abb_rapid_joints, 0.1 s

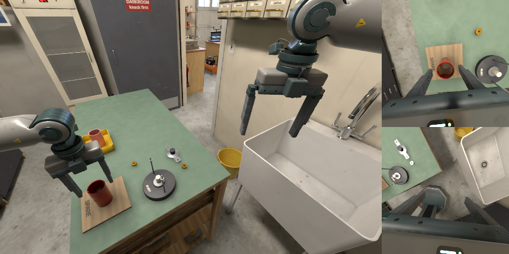R joints 120 42 -92 115 -62 97 -106, 488 -187 1181, 0 0 -100, 0 -100 0, 128. L joints 100 73 -99 136 -88 88 101, 412 360 966, 0 0 -100, 63 -78 0, 85. Torso joints 701. Base. Camera 141 7 1441, 80 6 -60, 7 -100 0
T_ROB_R: MoveAbsJ [119.9,41.7,-91.9,114.8,-62.1,96.8,-105.6], vmax, fine, tool0;
T_ROB_R: g_MoveTo 128.0;
T_ROB_L: MoveAbsJ [99.5,73.5,-99.1,135.6,-88.0,88.1,100.9], vmax, fine, tool0;
T_ROB_L: g_MoveTo 84.6;
Set_torso [701.0];
Set_base [0.0,0.0,0.0];

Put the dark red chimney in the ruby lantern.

T_ROB_R: MoveAbsJ [119.9,41.8,-91.9,114.8,-62.2,96.8,-105.6], vmax, fine, tool0;
T_ROB_L: MoveAbsJ [96.7,73.4,-101.5,135.6,-92.3,85.0,101.1], vmax, fine, tool0;
